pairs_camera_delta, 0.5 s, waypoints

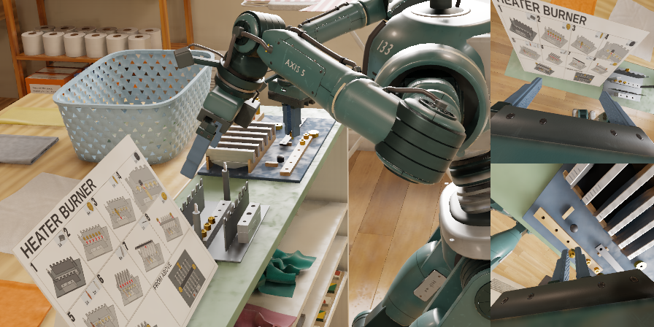R 112 -79 1943, 6 92 40, -67 -26 70, 12. L -66 -16 1237, -41 79 46, 25 -39 89, 110. Base. Camera 792, -5 -92 -40

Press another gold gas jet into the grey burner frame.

R: position x=-94 y=+29 z=-169 rotation rx=-0.1 ry=-1.4 rz=-0.6 grip=-12 | L: position x=+0 y=+1 z=+0 rotation rx=+0.0 ry=+0.0 rz=+0.0
